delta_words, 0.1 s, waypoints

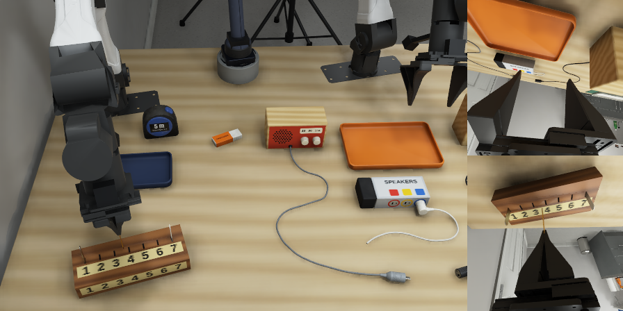R -181 638 452, 12 91 -40, 96 1 29, 0. L 383 638 754, -4 80 -60, 100 4 0, 75. Camera 743, 0 73 69, 100 0 0

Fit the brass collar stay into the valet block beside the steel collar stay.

R left 17 near 6 cw 1 L right 0
